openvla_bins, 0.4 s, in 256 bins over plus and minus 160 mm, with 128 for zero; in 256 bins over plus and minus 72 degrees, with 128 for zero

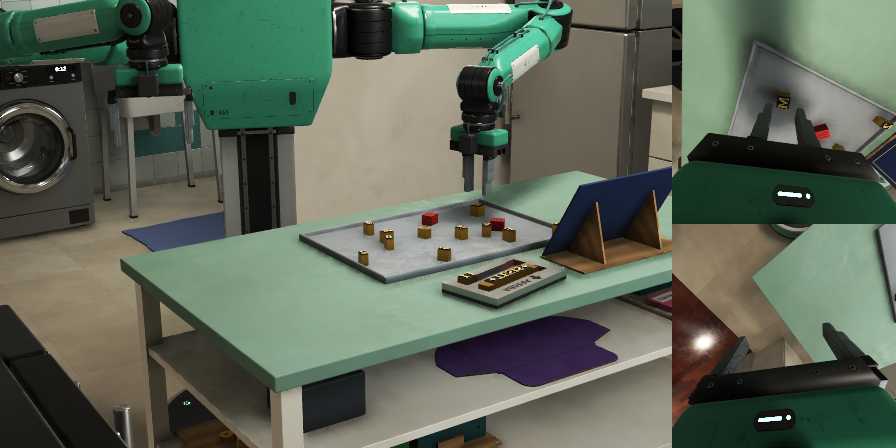R -311 -147 1727, 2 96 29, 99 -5 11, 110. L 286 -74 2046, 2 96 29, 71 19 -67, 34. Base. Camera 1450, -2 -96 -29

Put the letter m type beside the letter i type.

128 128 128 128 128 128 255 127 134 130 128 127 128 78 128 128 128
